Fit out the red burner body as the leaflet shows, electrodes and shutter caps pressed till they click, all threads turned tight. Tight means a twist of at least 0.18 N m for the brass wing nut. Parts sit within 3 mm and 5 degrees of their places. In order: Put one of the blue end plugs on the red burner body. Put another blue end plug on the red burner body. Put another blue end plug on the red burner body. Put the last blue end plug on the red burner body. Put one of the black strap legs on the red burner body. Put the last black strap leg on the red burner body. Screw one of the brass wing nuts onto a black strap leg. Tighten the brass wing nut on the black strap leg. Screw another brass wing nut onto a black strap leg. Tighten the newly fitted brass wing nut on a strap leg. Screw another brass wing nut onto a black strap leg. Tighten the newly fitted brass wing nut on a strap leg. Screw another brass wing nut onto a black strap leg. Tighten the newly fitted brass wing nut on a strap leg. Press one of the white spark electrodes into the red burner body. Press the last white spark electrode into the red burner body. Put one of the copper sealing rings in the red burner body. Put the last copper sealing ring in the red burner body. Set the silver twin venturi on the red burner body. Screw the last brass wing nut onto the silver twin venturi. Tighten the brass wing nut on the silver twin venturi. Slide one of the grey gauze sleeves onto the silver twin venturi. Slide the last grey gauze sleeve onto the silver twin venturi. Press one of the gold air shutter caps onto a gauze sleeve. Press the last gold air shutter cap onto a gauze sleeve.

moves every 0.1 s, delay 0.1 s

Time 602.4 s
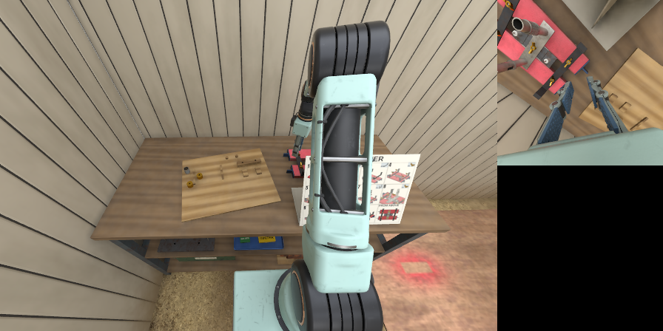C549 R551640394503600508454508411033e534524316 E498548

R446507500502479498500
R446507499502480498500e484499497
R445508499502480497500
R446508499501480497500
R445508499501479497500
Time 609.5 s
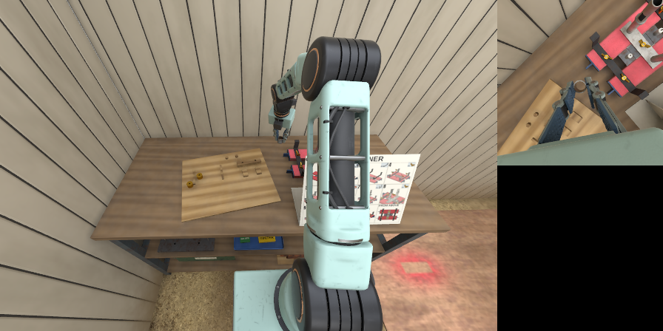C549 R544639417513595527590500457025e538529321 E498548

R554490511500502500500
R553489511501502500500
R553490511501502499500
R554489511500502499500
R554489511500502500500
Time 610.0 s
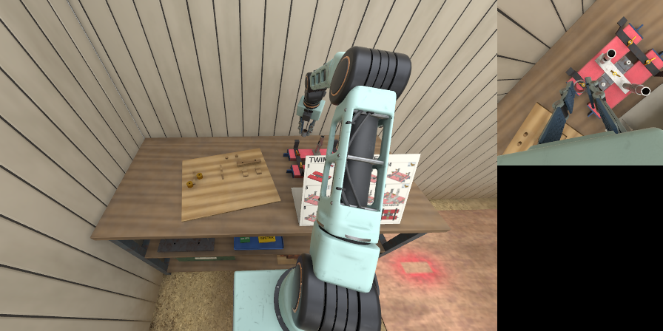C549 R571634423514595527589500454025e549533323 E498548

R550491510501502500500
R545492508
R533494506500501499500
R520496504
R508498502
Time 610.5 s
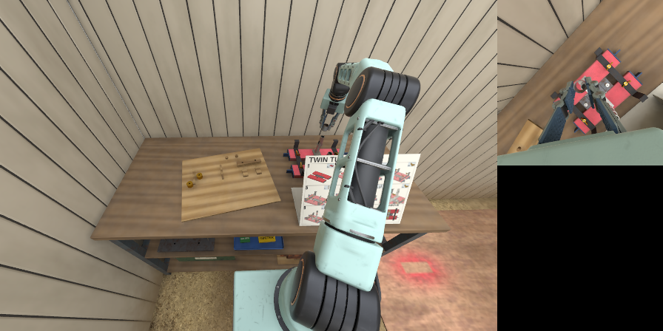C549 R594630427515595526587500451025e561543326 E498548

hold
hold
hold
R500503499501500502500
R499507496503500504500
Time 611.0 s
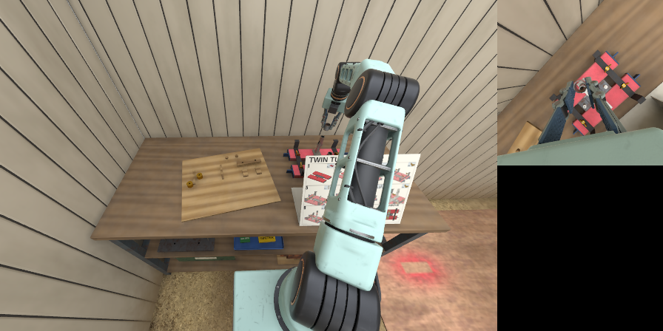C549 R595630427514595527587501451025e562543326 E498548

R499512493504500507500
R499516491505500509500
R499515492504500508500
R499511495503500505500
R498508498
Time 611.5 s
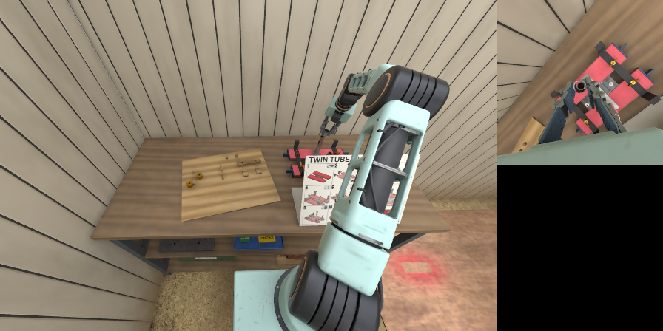C549 R595637424503594534586515452025e569540321 E498548

R499506500500500501500
R498503502
R497501502499500499500
R497501502498500496500
R496502502497500494500
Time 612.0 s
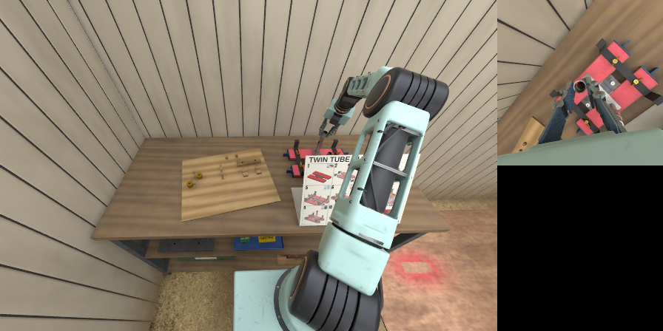C549 R594638424505594533586513451025e567541322 E498548

R496503502496500493500
R497503502496500493500
R498502502498500495500
R498502502499500497500
hold
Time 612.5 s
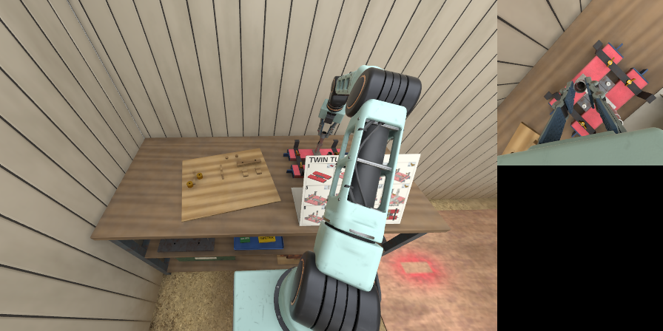C549 R593639424514595527587501451025e561542326 E498548

hold
hold
R499503501
R499507501
R499514501
R500519501
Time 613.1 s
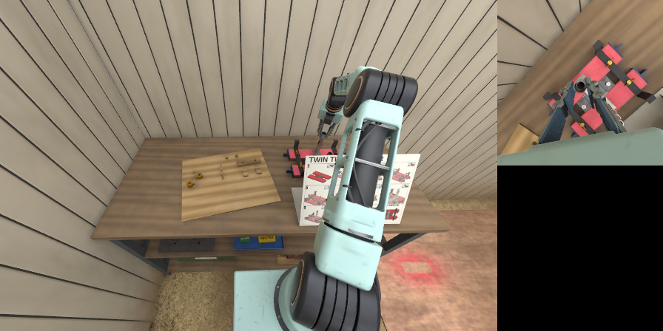C549 R593641424515595527587500451025e561543327 E498548

R500520500
R500518500
R500514500
R500508500
R500503500
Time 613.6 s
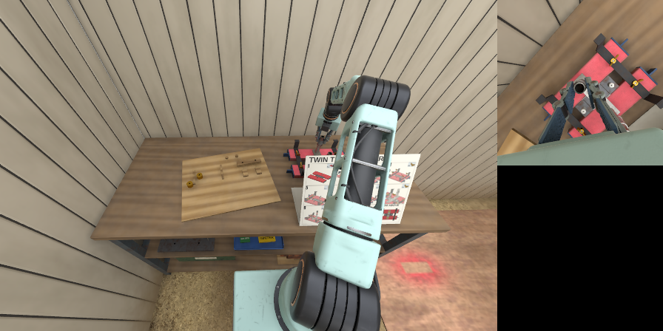C549 R593651424515595527587501451025e561547328 E498548

hold
hold
R500500500500500500510
R500500500500500500509
hold
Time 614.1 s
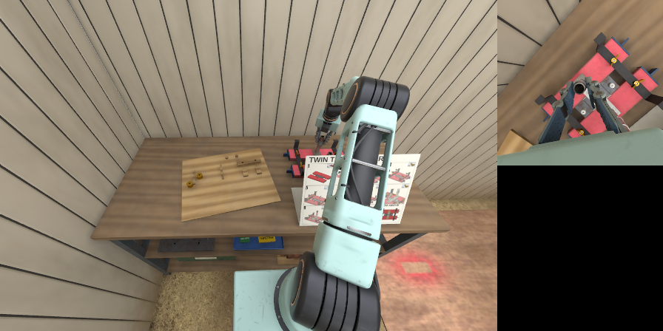C549 R593651424515595527587500451030e561547328 E498548

hold
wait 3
R500495500
R500490500
R500481500
R499475500
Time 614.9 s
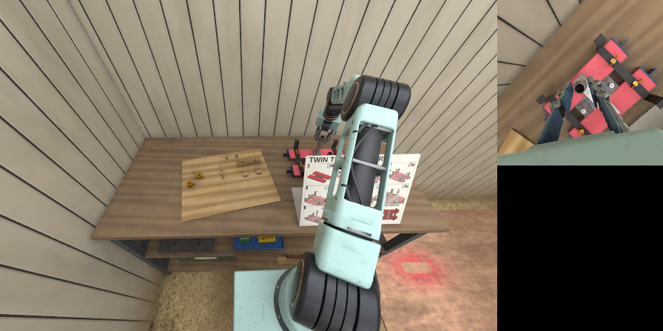C549 R593649424515595527587500451034e561546328 E498548

R496472499
R490475497
R479482494e492483491
R468491490500500500507
R458501486
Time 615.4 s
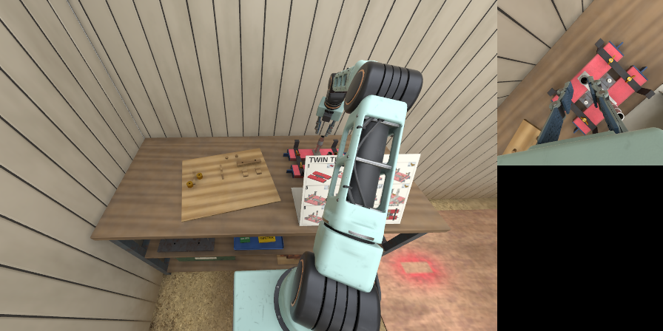C549 R588636423515595527587500451034e558538324 E498548

R451506484
R446509483499501500500
R446509482
R447509483
R448508483
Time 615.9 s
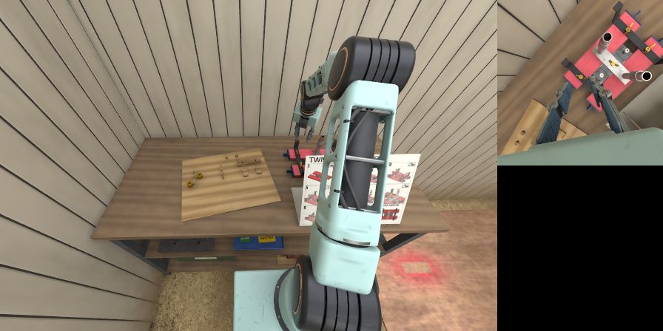C549 R558639413515595527587500450041e541526318 E498548

R447508483
R447509483
R446509483500501500500
R447509483
R446508483
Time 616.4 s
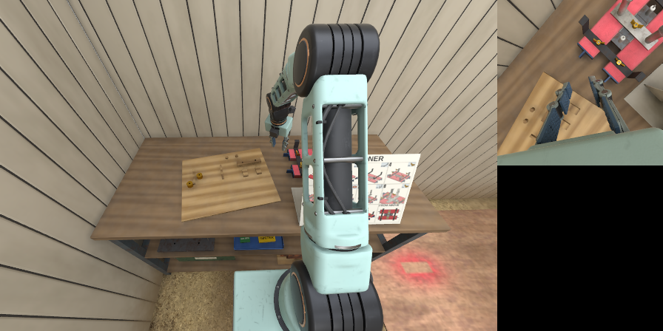C549 R529644403516595527586500449041e524523315 E498548

R446509483
R447509483e474502496
R447509482499501501500
R446508483
R446509483
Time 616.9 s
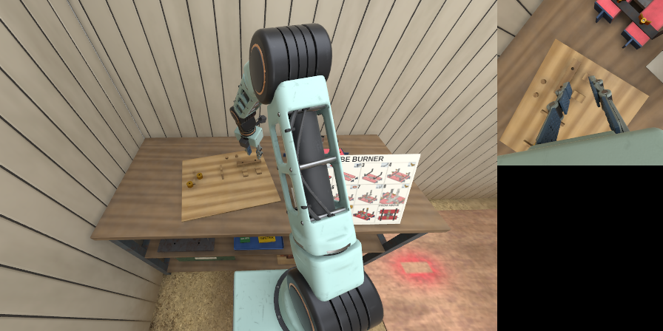C549 R502648395516595527586500449041e511524313 E498548

R446509483500500500500
R447509483
R447509483
R447509483500501500500
R447508483
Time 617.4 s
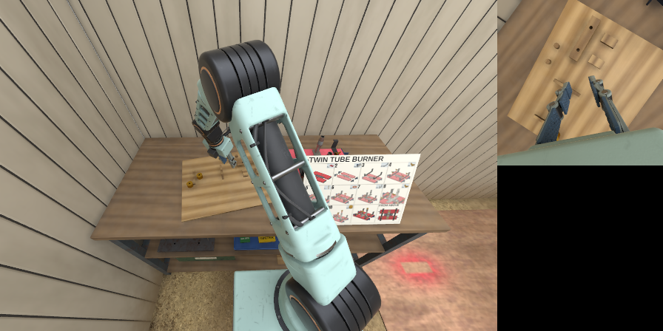C549 R470653385516595526586500448041e491530308 E498548

R445509482
R446509482
R446509483
R451508485
R455507485e480519496
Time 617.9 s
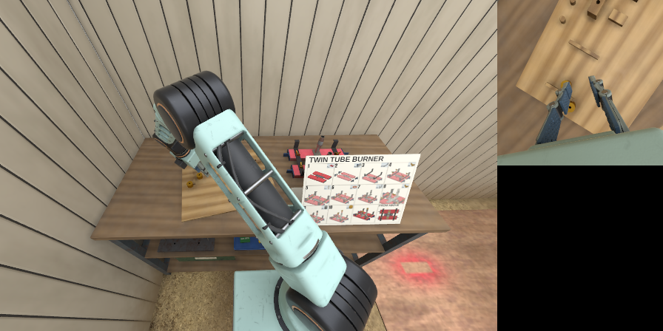C549 R443658376516595526585500447041e478538305 E498548

R467505489500501501500e486514498
R480503494e491509499
R491502498e497504499
hold
hold
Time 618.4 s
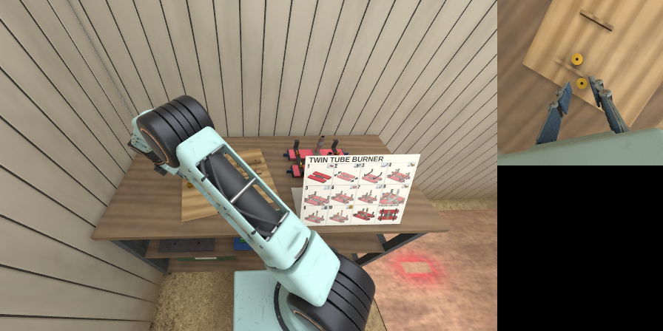C549 R428660371516595526585500447041e471545304 E498548

hold
hold
R500506500
R500512500
R500518500
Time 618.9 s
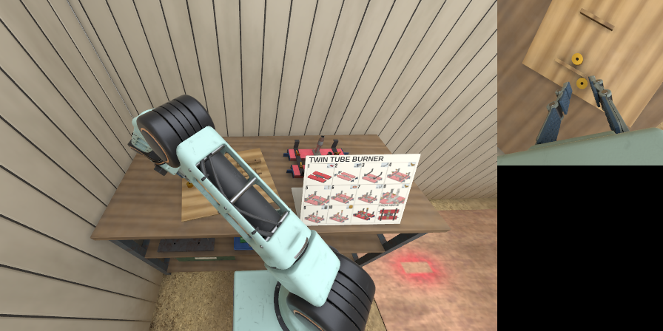C549 R428662371516595526585500447041e470546304 E498548

R500520500
R501519500
R500514500
R500510500
R500505500
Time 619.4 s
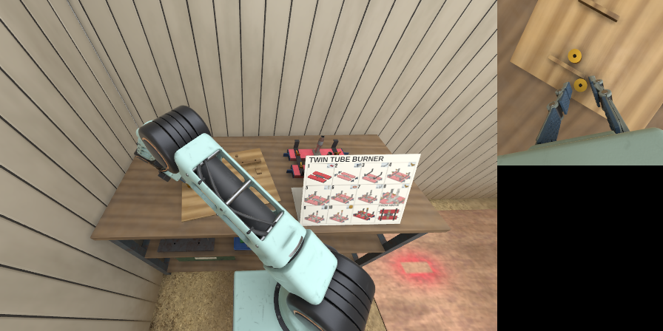C549 R428671371516595526585500447041e468551306 E498548

R500502500
R500501500
R500500500500500500460
R500500500
hold
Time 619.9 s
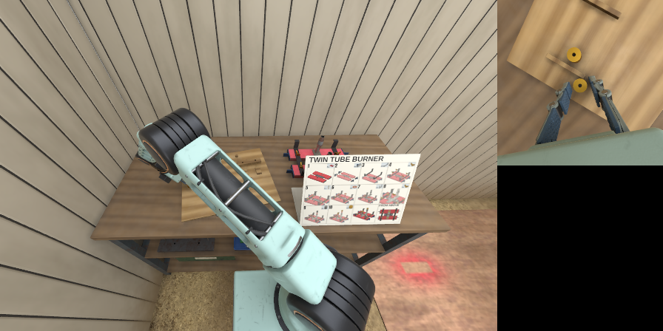C549 R428672371516595526585500447036e468552306 E498548

hold
hold
hold
hold
hold
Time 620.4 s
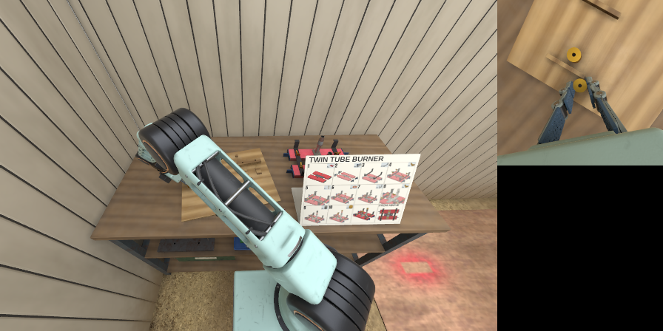C549 R428672371516595526585500447028e468552306 E498548

R500494500
R501487501
R506479502
R513476504
R529479509500501499500
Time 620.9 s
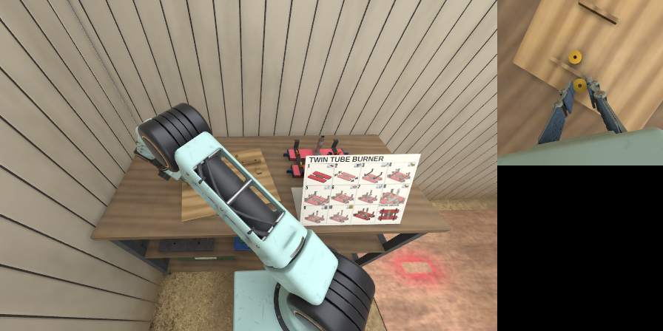C549 R429667371516595526585501447028e470548305 E498548

R543485514500502499500
R550488517499502500500
R553489518499502500500
R554490518500502500500
R554490518500502499500
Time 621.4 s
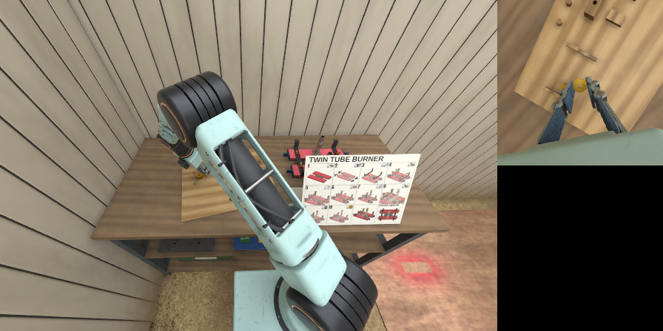C549 R451659379516595525583500445028e482536307 E498548

R553489518500502499500e529486509
R553489518500502499500
R553489517500502500500
R552490517500503500500
R553490517
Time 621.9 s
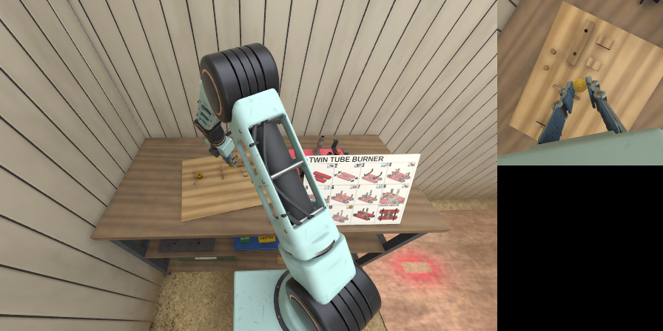C549 R484652389518595525581500441028e501527312 E498548

R552490518500502500500
R553489518500502500500
R553489517500502499500
R552489517500502499500
R552489518500502500500
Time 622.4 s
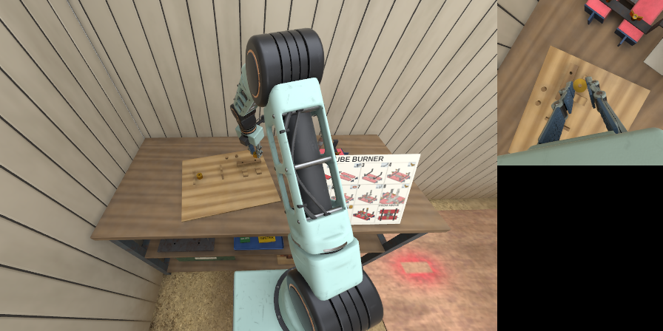C549 R513647399519595524579500438028e515525315 E498548

R553490518500502500500
R554490517500502500500
R553489518501502500500
R553489518501502499500
R553490518500502499500
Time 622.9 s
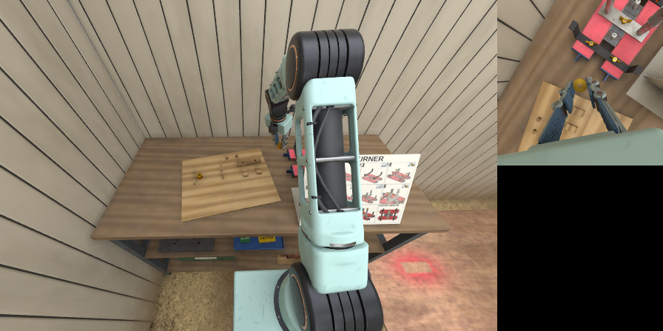C549 R539641408519595523577500436028e528526318 E498548

R553490518500502500500e530510508
R553489518501502500500e531511508
R553490517501502500500
R552490517501502499500
R552490518501502499500
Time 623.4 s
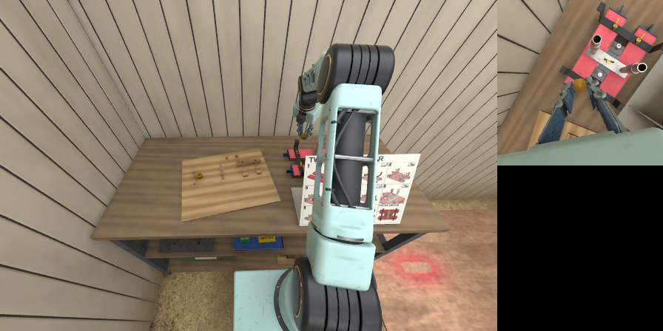C549 R569636418520595523574500433028e543532323 E498548

R549490517
R545491515500502500500
R533494511
R520496507
R508497503
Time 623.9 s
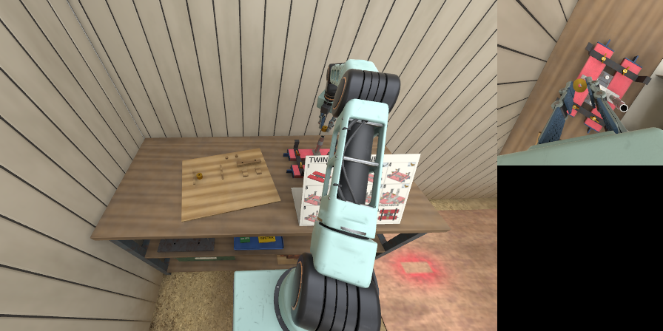C549 R593631426521595521572500430028e555544328 E498548

hold
hold
R499503498502500501500
R498507496503500503500
R497512493505500506500
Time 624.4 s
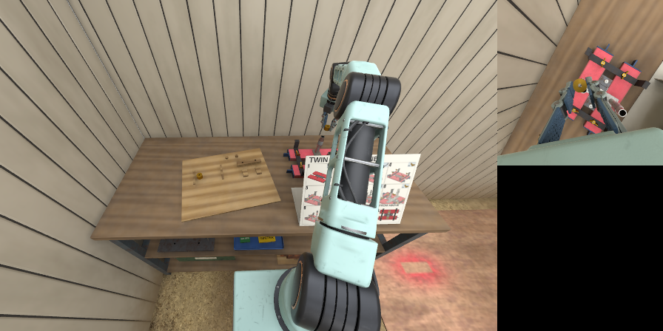C549 R596631426520595524572502430028e557543327 E498548

R496515490507500508500
R497514491506500506500
R497511494504500504500
R498509498502500502500
R499506500
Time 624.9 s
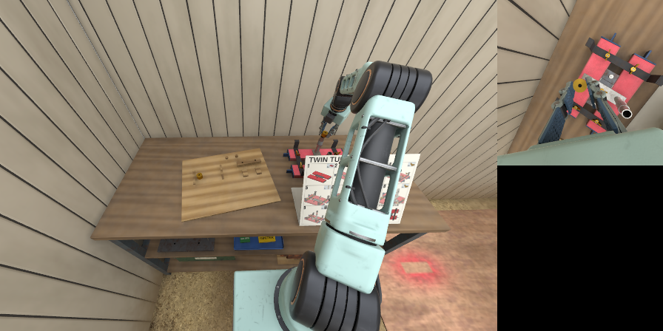C549 R594638423511594533571516431028e562538322 E498548

R499503501
R498502502499500500500
R498502502497500498500
R498502502495500495500
R497502503494500493500
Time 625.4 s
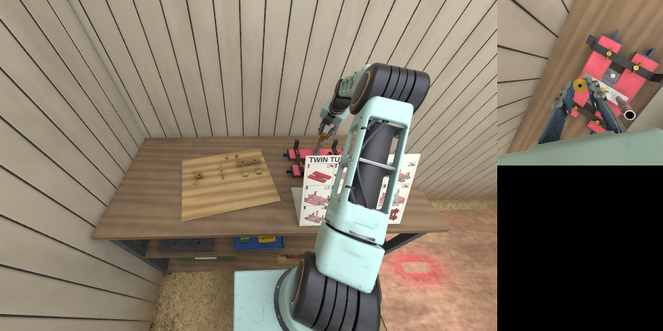C549 R593640423513594530571513431028e559541325 E498548

R498502502494500493500
R498501502496500496500
R499501501499500498500
R499500501500500499500
hold
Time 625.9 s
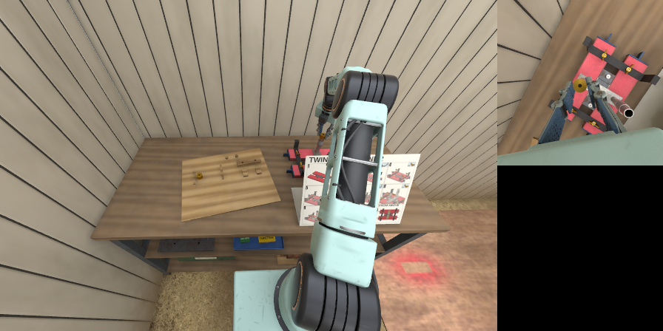C549 R592641424521595523571501430028e555544329 E498548

hold
R499501500
R499502500
R500505500
R500508500
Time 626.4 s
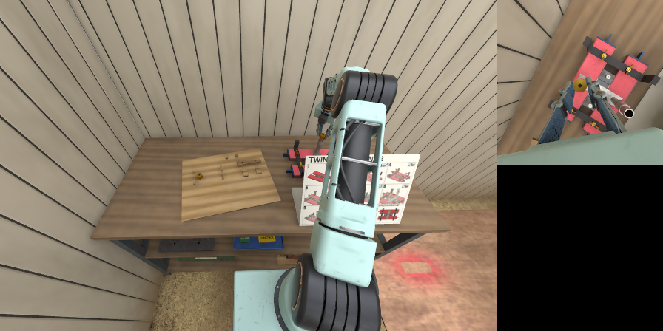C549 R592642424521595523571500430028e555544329 E498548

R500509500
R500509500
R500512500
R500514500
R500514500
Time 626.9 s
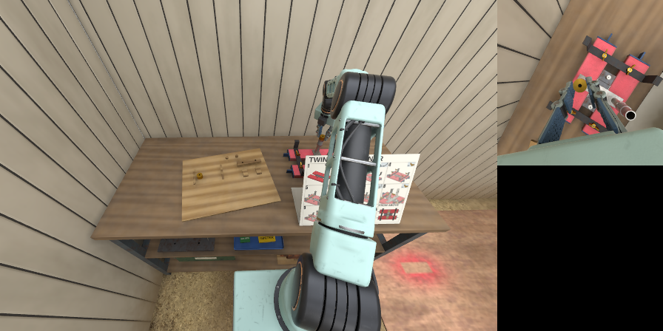C549 R593643425522595524572501430028e555544330 E498548

hold
hold
hold
R500511500
R500509500
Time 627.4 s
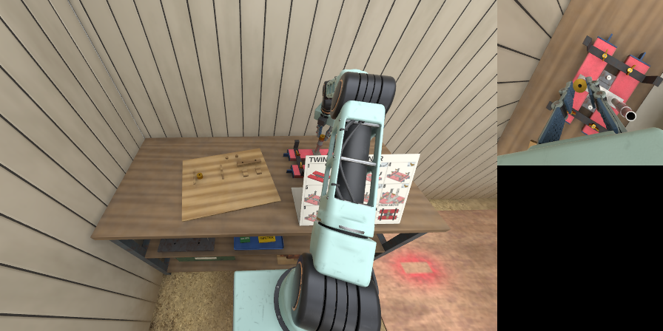C549 R593643424522595524572501430028e555544330 E498548

R500505500
R500501500499500501500
R500498500
R500495500
hold
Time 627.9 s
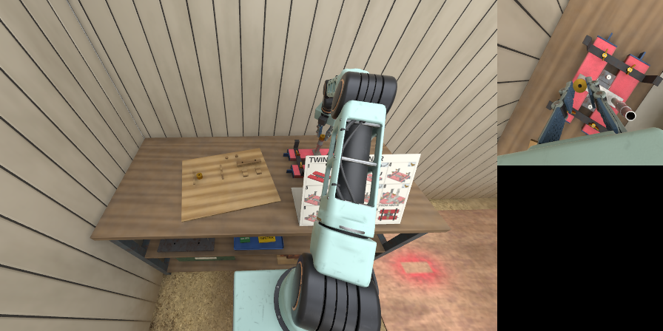C549 R592643424521595523572501430027e555544329 E498548

R500494500
hold
hold
R500496500500500500512
R500498500
R499503498500500500500
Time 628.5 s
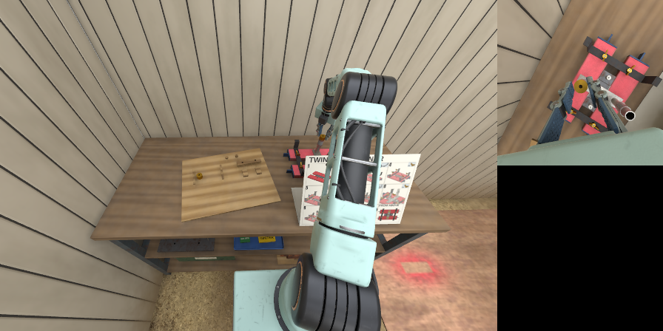C549 R593642424521595523572501430040e555545329 E498548

hold
hold
hold
hold
hold
R500495500
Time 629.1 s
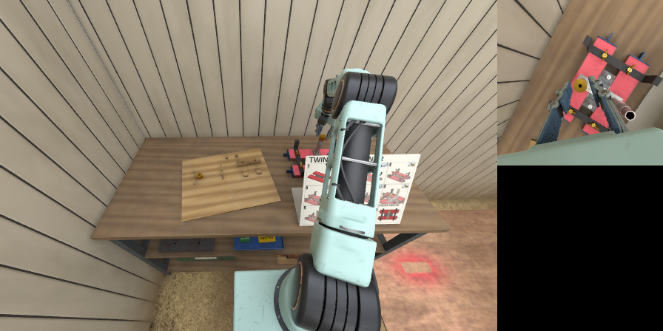C549 R593643424521595523572501430040e555544329 E498548

R499489499
R497481499499499500500
R492478498499497500500
R478486495497491499500
R463497490495485498500
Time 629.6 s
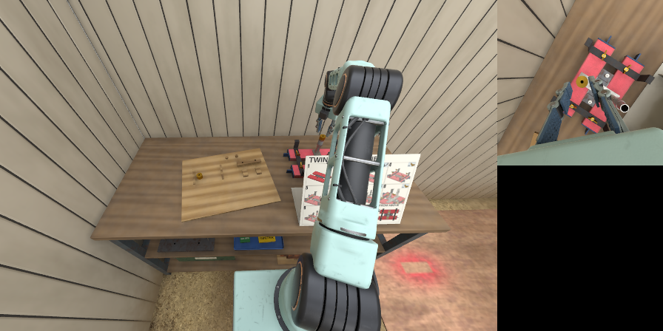C549 R588635423520595522576499435040e553539327 E498548

R452504489494481497500
R448508487493479497500
R446510486493478498500
R446511486493477498500
R448509487493478498500e488495498
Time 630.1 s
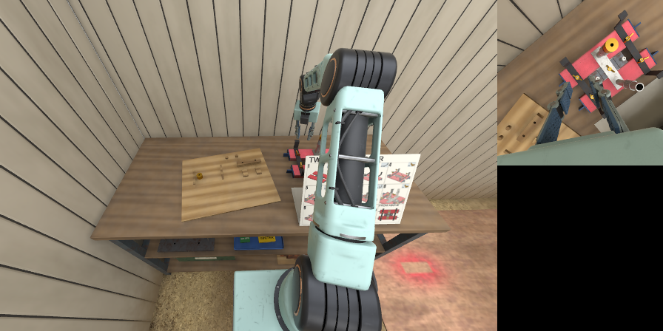C549 R560639415517597518595489471040e543532324 E498548

R447510487493478499500
R447510487494478499500
R446510486494478499500
R445510486494477499500
R446510487495477500500
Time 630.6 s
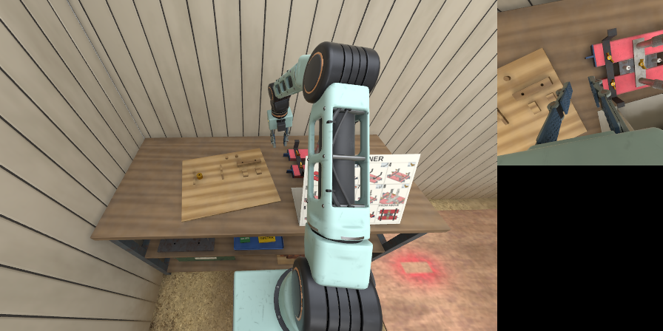C549 R533643409514598514598485511040e537531323 E498548

R448510487495478500500
R447510487495478500500
R446510486495478500500
R446510486495477500500
R447509487496477500500
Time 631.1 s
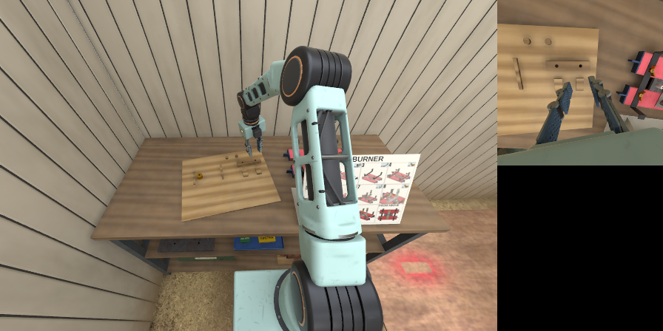C549 R500650400509599509582488556040e525534326 E498548

R447510487496478501500
R447510486496478501500
R446510487496477501500e484517508
R446510487496477501500
R447510487497477502500
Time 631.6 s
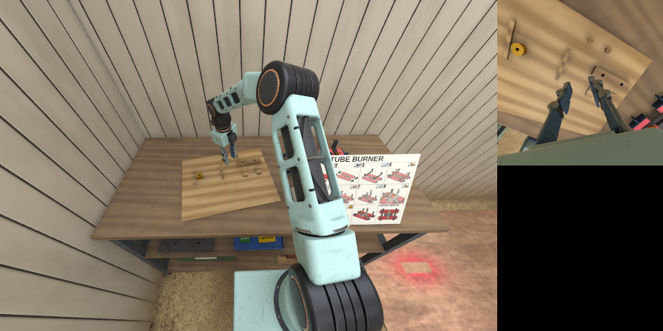C549 R471655393505600504550494586040e515542329 E498548

R446510486497477502500
R447510486497478502500
R450510488498479502500
R455508489498481502500
R468506492499487501500
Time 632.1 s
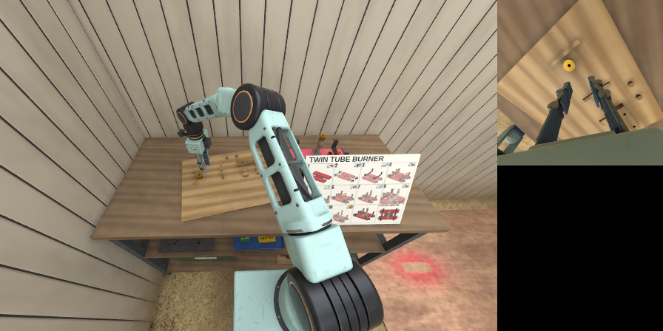C549 R443660386501600500511500599040e502554332 E498548

R481504495499492501500
R492501498500496501500
R498500500
hold
hold
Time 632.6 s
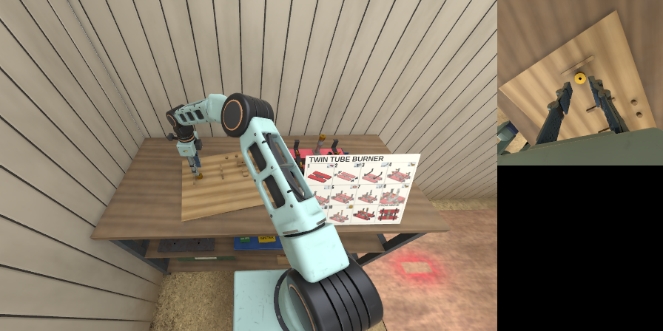C549 R438661385501600500504500600040e499557331 E498548

R500506500
R500513500
R499518500
R499520500
R499519499
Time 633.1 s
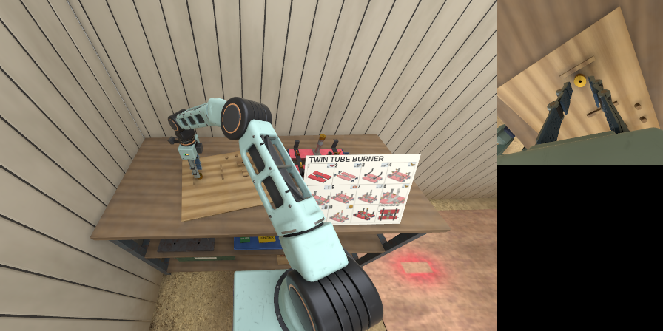C549 R438667384500600500504500600040e498559332 E498548

R500515500
R500510500
R500506500
hold
hold
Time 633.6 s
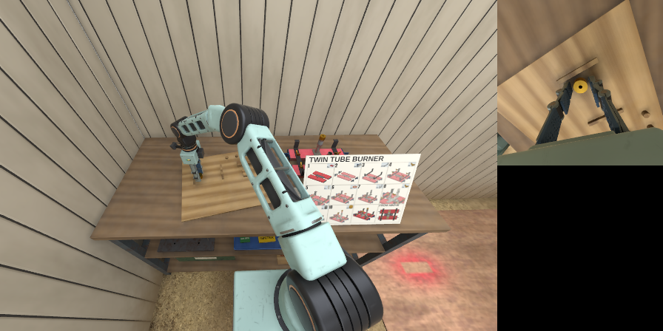C549 R438673384500600500504500600040e497563333 E498548

R500500500500500501461
hold
hold
hold
hold
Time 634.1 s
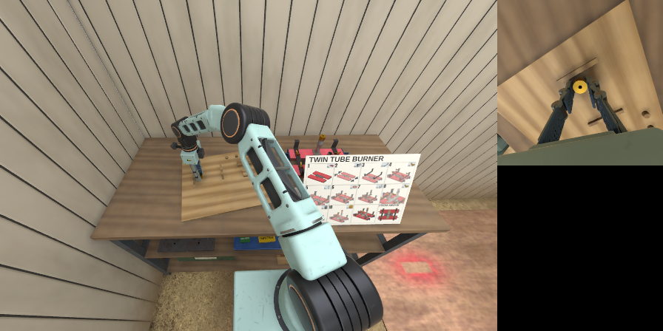C549 R438673384500600500504500600028e497563333 E498548

hold
hold
hold
R500493500
R502485500
R512479501500502500500
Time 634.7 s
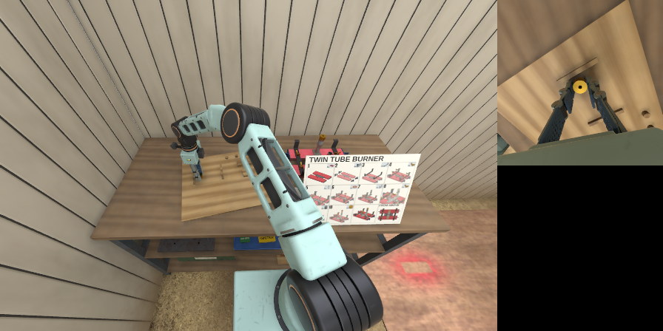C549 R438671384499600500504500600028e498561333 E498548

R525478502500505500500
R540481504500508500500
R550486505499509499500e535475499
R555488505499510499500e537477499
R556487505499510500500
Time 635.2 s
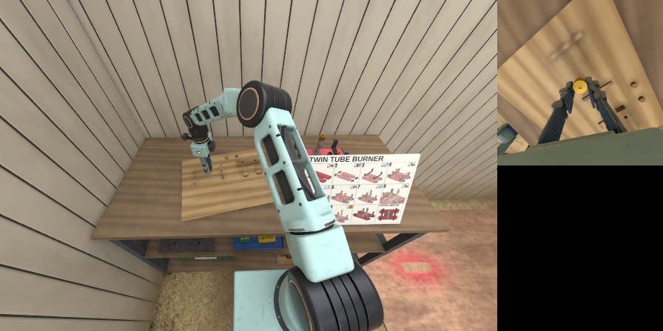C549 R457661386500600501516499599028e514547332 E498548

R555487504499510500500
R555488505499510499500
R555488505500510499500
R555488505500511500500
R556487505499511500500
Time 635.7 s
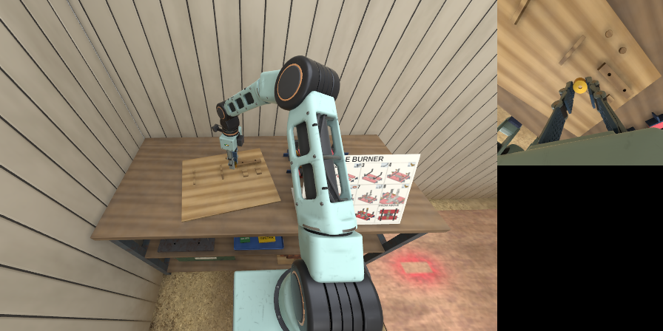C549 R487655389500600501535499594028e532536327 E498548

R555488505499510500500
R555488505500510499500
R554488504500510499500
R554487505499510499500
R555488505499510500500e526497491
